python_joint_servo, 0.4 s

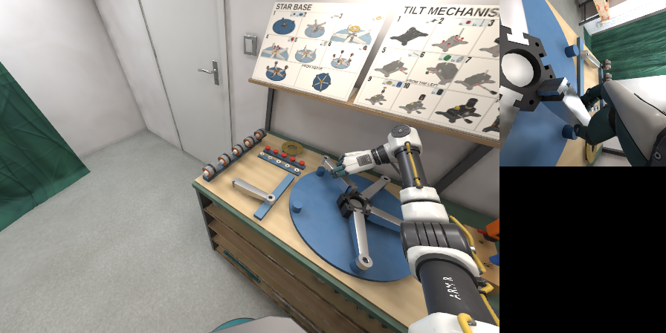R joints 49 50 62 86 -98 -114, 551 -499 118, 52 6 -85, -6 100 3, 25, tips 12 27 124, 24 67 126, 7 67 125, -10 43 56, -22 42 51. Torso joints 245. Base. Head -13 35. Camera 139 -25 608, 72 -18 -67, -22 -98 2
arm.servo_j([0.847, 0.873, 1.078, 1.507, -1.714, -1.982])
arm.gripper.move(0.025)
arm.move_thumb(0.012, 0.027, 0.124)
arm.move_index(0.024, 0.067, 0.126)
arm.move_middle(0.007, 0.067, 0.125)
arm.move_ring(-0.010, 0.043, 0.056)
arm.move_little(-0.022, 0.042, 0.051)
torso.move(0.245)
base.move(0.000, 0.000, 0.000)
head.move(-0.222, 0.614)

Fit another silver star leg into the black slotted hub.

arm.servo_j([0.843, 0.870, 1.070, 1.504, -1.709, -1.993])
arm.gripper.move(0.010)
arm.move_thumb(0.016, 0.057, 0.113)
arm.move_index(0.022, 0.050, 0.120)
arm.move_middle(0.006, 0.054, 0.120)
arm.move_ring(-0.011, 0.042, 0.056)
